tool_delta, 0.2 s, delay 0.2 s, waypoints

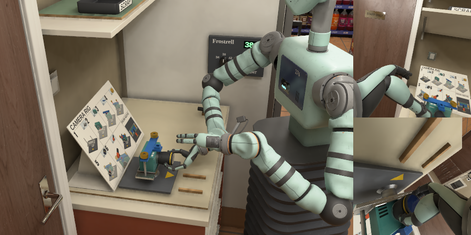R -37 850 1243, -98 1 20, -17 51 -84, 42, tips 15 13 104, 18 68 106, 3 67 106. L 47 658 1074, -43 45 79, 90 25 35, 81, tips 13 10 103, 18 -89 104, 3 -89 105. Base. Camera 952, 0 48 88, 100 1 0

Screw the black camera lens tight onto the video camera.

R499500500499499538486t499521496i499484498m500490498 L500501499500500500500 B500500500
